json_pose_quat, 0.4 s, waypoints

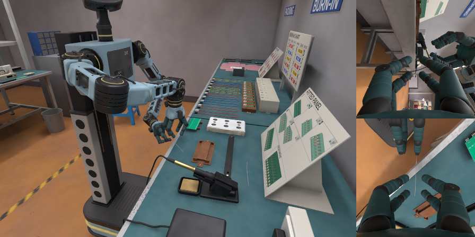R 408 -87 64, 0 0 -100, 68 73 0, 24, tips 19 -20 131, 19 20 131, -19 20 131, -19 -20 131. L 345 -47 1, 70 -72 0, 0 0 100, 13, tips 19 15 131, 19 -14 131, -19 -14 131, -19 15 131. Base. Camera 653 -839 523, -26 86 -44, 96 29 -1
{"right": {"position": [0.408, -0.087, 0.064], "rotation": [0.000, 0.367, 0.930, 0.001], "gripper": 0.024, "thumb": [0.019, -0.020, 0.131], "index": [0.019, 0.020, 0.131], "middle": [-0.019, 0.020, 0.131], "ring": [-0.019, -0.020, 0.131]}, "left": {"position": [0.345, -0.047, 0.001], "rotation": [0.656, 0.654, 0.267, 0.265], "gripper": 0.013, "thumb": [0.019, 0.015, 0.131], "index": [0.019, -0.014, 0.131], "middle": [-0.019, -0.014, 0.131], "ring": [-0.019, 0.015, 0.131]}, "base": [0.000, 0.000, 0.000]}

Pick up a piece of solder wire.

{"right": {"position": [0.409, -0.087, 0.064], "index": [0.019, 0.020, 0.132]}, "left": {"position": [0.358, -0.061, 0.003], "gripper": 0.012, "thumb": [0.019, 0.014, 0.131], "ring": [-0.019, 0.014, 0.131]}}
